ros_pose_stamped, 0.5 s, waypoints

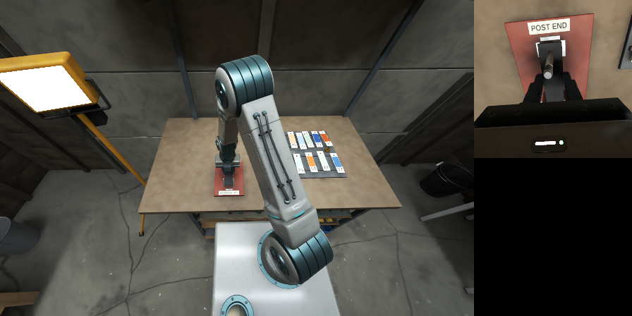R 447 178 61, 1 0 -100, -1 -100 0, 35. Base. Camera -3 148 795, 59 -2 -81, -3 -100 0
pose: {position: {x: 0.4475, y: 0.1777, z: 0.0605}, orientation: {x: 1.000, y: -0.003, z: 0.005, w: 0.001}}
gripper: {position: 0.0348}
base: {forward: 0.0000, left: 0.0000, turn_left: 0.000}

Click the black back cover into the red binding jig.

pose: {position: {x: 0.4475, y: 0.1777, z: 0.0333}, orientation: {x: 1.000, y: -0.003, z: 0.006, w: 0.001}}
gripper: {position: 0.0000}
base: {forward: -0.0002, left: 0.0000, turn_left: 0.000}
